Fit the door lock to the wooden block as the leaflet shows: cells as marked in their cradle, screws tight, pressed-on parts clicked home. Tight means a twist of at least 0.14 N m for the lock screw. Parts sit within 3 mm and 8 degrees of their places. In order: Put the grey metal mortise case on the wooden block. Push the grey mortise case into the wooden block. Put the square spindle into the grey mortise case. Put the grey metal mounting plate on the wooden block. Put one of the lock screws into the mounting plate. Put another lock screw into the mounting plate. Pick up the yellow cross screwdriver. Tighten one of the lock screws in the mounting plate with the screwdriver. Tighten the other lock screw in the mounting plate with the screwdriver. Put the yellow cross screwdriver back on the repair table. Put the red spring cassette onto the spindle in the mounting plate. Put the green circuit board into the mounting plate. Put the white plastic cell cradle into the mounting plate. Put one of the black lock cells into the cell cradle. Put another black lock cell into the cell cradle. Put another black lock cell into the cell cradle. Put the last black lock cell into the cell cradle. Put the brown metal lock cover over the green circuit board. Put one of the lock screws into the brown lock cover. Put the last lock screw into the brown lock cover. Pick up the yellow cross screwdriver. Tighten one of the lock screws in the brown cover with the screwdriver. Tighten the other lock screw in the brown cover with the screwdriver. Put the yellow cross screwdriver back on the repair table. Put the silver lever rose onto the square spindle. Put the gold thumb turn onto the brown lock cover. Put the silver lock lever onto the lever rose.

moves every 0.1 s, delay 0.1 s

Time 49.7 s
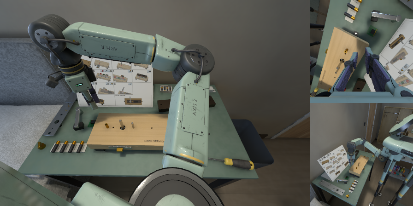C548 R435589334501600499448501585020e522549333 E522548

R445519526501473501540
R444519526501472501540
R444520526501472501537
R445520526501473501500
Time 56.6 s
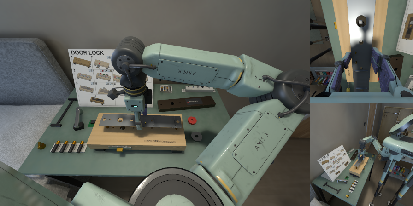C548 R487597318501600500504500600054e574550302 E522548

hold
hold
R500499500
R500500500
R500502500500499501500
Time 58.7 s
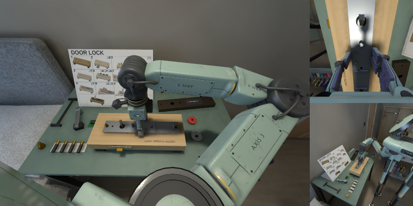C548 R487606318500600500503500600054e576555303 E522548

R500504500
R500504500
R500499500
hold
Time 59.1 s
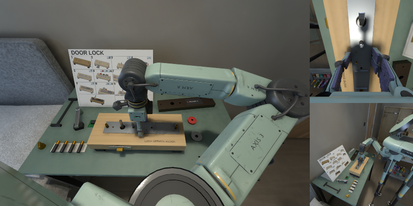C548 R487608318500600500503500600054e576555303 E522548

hold
hold
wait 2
R500500500500500500510
R500500500500500500508
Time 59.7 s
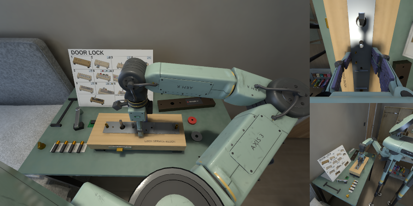C548 R487607318500600500502500600054e576555303 E522548

hold
hold
hold
hold
R501492501
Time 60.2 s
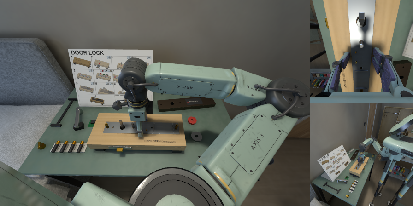C548 R487607318500600500502500600062e576555303 E522548

R503484504
R514482516
R525485529
R532490537e513498481
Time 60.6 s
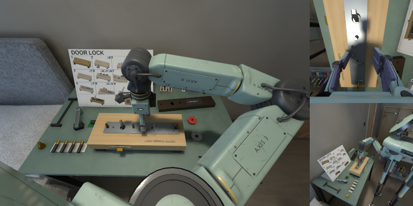C548 R495600327500600499502501600062e578555299 E522548

R536495541e512492479
R537498542e509498485
R538500543
R538502544
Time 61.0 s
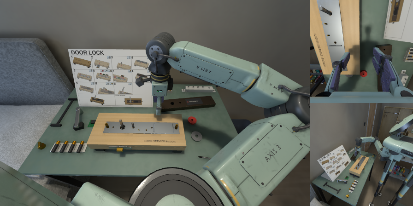C548 R509599343500600499502501600062e582554293 E522548

R539503545501500499468e502501498
R539504545e500498500
R540503546
R539504545
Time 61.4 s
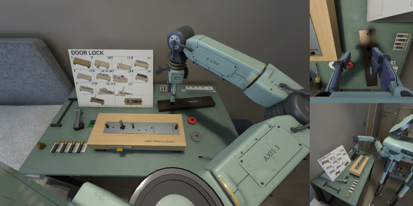C548 R526600362500600499502501600050e582555294 E522548

R539504545
R540504546
R539504546
R537505544
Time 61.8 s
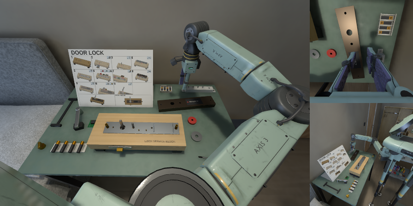C548 R546602384500600499502501600030e578557301 E522548

R534506541
R530509536
R524513529
R514516517
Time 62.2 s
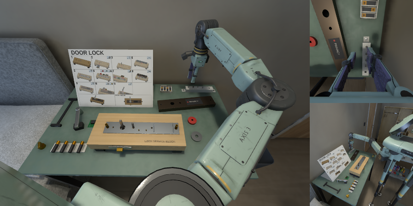C548 R558607398500600499503501600030e571560310 E522548

R505516507
R500511502
hold
hold
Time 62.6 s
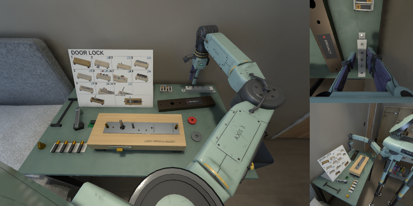C548 R559610399500600500502500600030e571562310 E522548

hold
R496505501500500500488
R492511502
R492518502
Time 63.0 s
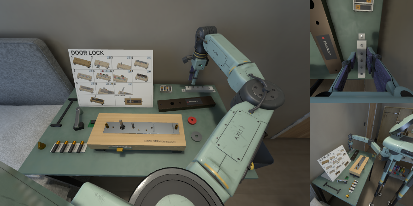C548 R556613399500600500502500600019e571563311 E522548

R495521501
R498520500
R500516500
R500508500
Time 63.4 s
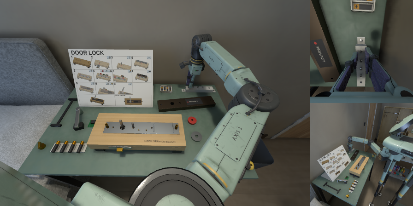C548 R556621399500600500502500600018e571567311 E522548

R500502500501500501500
hold
R500500499500500500482
hold
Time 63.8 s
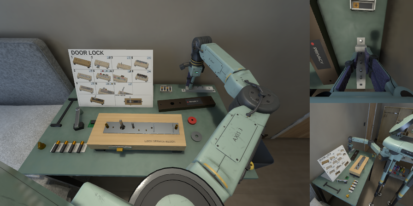C548 R556621399500600500502500600017e572567310 E522548

R500500500
hold
hold
hold
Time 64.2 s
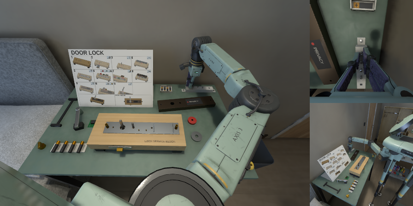C548 R556621399500600500502500600008e572567310 E522548

hold
hold
hold
hold
R500491500
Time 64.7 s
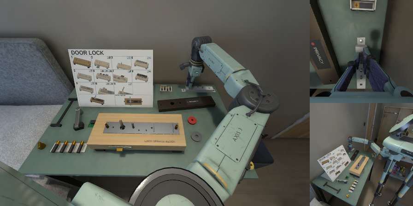C548 R556621399500600500502500600008e572567310 E522548

R498481499
R487473490
R475472479
R465477470
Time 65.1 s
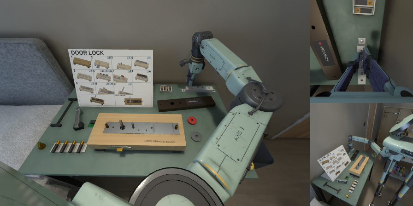C548 R552613396500600501502499600008e573562308 E522548

R457482464
R452486462
R450487463
R448487465
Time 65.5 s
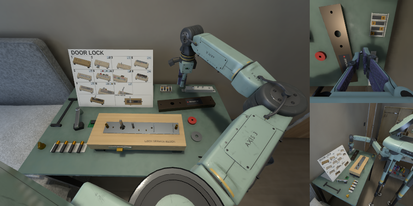C548 R533605381501600501502499600008e577557303 E522548

R447487466
R445487468
R445488470e487492512
R444487471
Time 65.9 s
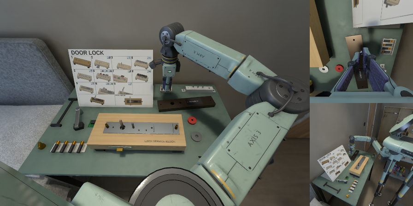C548 R510600367500600501502499600008e573553305 E522548

R445487470
R446487467
R449488465
R453487461
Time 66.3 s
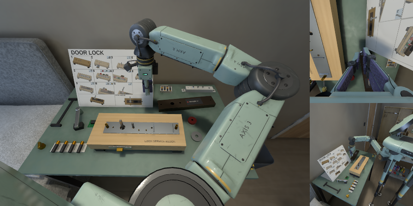C548 R487594354501600501502499600008e564546312 E522548

R456487456
R461488452
R465491452e481488508
R470498455e481504515
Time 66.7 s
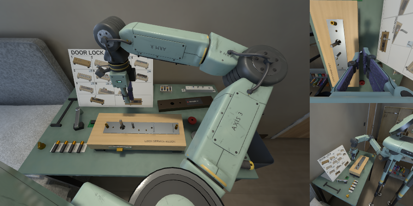C548 R467588333500600501502499600008e555539315 E522548

R475507460e482508516
R483517473e487506511
R489524483e493507508
R494525491
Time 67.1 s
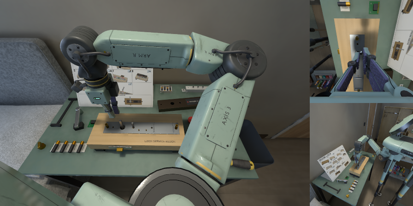C548 R460593320500600501502499600008e549542321 E522548

R499520497
R500511500
hold
R500500500
